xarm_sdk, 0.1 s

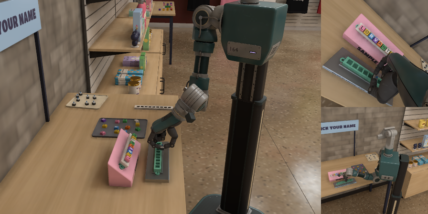R 468 -108 56, -1 -1 -100, 55 -83 0, 4, tips 18 33 106, 18 59 108, 6 45 62, -10 42 56, -22 41 51. Base. Camera 1329 455 678, -76 -51 -41, -56 83 2
arm.set_servo_cartesian([467.6, -108.4, 56.0, 179.7, 0.7, 33.5])
arm.set_gripper_position(35)
arm.move_thumb(17.6, 33.1, 106.1)
arm.move_index(18.1, 59.4, 108.2)
arm.move_middle(6.4, 44.7, 62.4)
arm.move_ring(-10.1, 42.3, 56.2)
arm.move_little(-21.7, 41.5, 51.2)
base.move(0.0, 0.0, 0.0)

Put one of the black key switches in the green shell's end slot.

arm.set_servo_cartesian([518.8, -87.4, 49.2, 179.9, 0.3, 33.6])
arm.set_gripper_position(0)
arm.move_thumb(17.5, 38.0, 103.2)
arm.move_index(19.5, 52.8, 104.4)
arm.move_middle(6.4, 44.8, 62.3)
arm.move_ring(-10.5, 41.8, 56.6)
arm.move_little(-21.1, 40.6, 51.9)
